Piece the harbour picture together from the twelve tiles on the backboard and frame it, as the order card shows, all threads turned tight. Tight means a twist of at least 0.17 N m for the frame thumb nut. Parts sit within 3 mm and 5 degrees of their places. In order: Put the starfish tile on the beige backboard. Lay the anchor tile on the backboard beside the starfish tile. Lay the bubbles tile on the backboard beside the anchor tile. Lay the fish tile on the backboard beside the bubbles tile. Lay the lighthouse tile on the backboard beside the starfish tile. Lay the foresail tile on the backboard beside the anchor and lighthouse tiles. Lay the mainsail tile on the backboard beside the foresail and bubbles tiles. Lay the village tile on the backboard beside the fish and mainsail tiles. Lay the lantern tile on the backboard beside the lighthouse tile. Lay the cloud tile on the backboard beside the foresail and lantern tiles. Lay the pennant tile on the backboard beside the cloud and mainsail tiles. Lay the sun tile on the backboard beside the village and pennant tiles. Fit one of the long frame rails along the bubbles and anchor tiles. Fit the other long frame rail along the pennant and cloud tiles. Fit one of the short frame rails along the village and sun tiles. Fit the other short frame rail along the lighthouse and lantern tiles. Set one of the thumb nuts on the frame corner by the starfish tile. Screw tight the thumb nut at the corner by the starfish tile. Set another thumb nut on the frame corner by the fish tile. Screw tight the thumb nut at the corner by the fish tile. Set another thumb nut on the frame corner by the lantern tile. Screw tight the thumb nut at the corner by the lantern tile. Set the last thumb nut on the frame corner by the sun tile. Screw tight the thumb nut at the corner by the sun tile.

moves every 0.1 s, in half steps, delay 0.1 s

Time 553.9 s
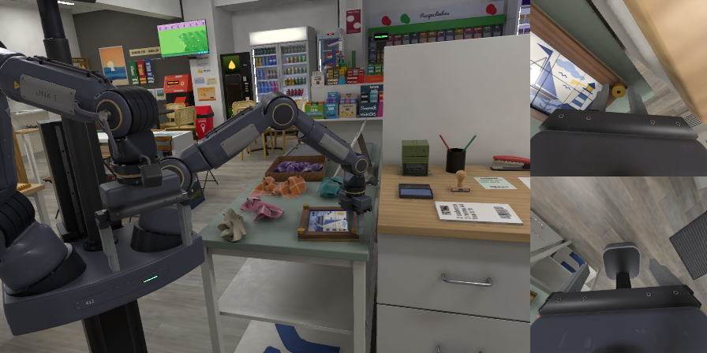C517 R451576383500600500420500441110e379495409 L565641528500600499562500421034e507535504

L497496501502392501500
L498496499500392500500
L498498499500394500500
L497500501500394500500
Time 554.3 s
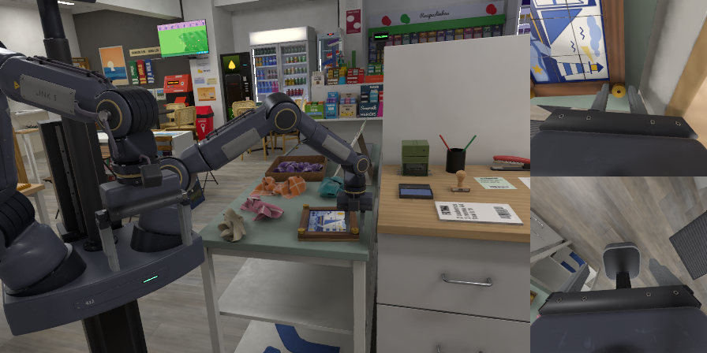C517 R451576383500600500420500441110e379495409 L565641528500600500598500479034e508536500

L497498501500390500500
L497496501500392500500
L497498501500394500500
L497498501502392501500
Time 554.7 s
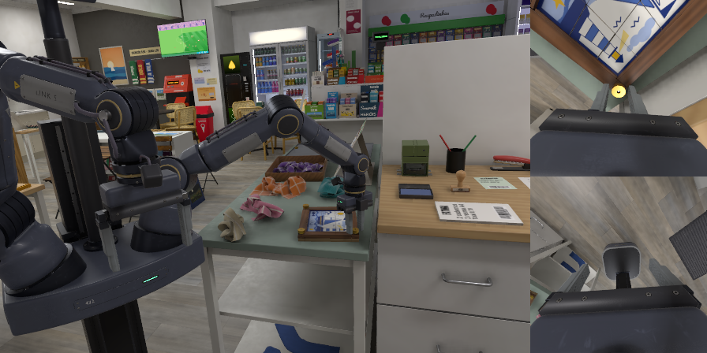C517 R451576383500600500420500441110e379495409 L565641528500600499584501554034e510538495

L497498501502406501500
L498498499500426500500
L497498501500452500500
L499496502501478498500
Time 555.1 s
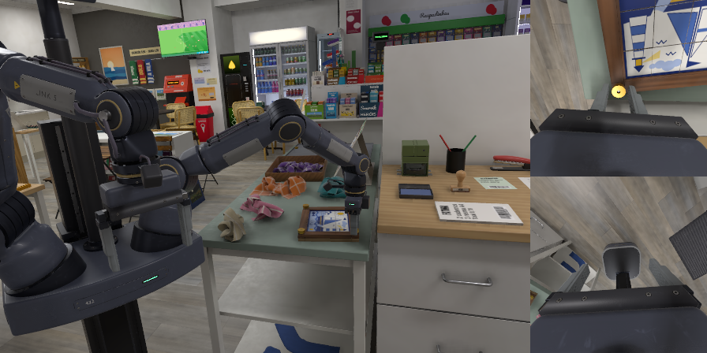C517 R451576383500600500420500441110e379495409 L565641528499600500531501595034e511540490

hold
L497498501
hold
L497498501500500500482
hold
